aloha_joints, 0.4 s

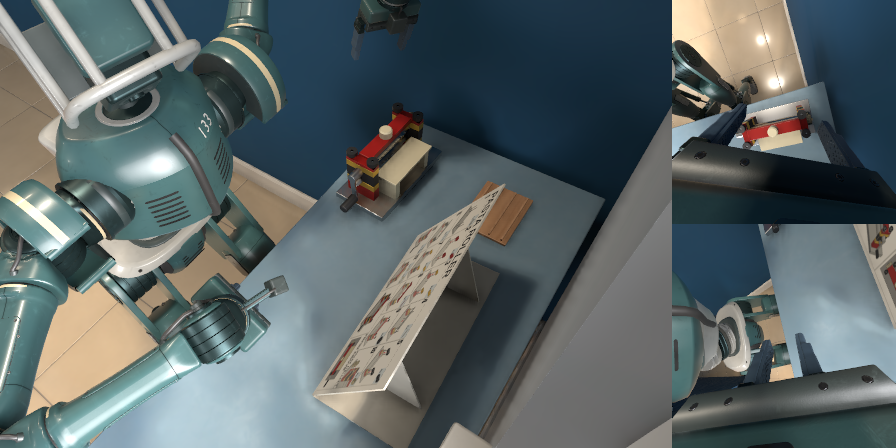R joints 88 53 -82 122 -52 77 -13, 290 -91 211, -42 49 -76, 86 -4 -50, 32. L joints 34 138 -37 116 -55 95 143, 179 496 300, -26 1 -97, 50 86 -12, 100. Torso joints 330. Base. Camera 695 -306 950, -39 46 -80, 81 58 -7
[0.599, 2.406, -0.643, 2.023, -0.953, 1.666, 2.489, 0.91, 1.531, 0.926, -1.439, 2.128, -0.910, 1.340, -0.231, 0.29, 0.330, 0.000, 0.000, 0.000]

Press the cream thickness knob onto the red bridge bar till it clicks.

done
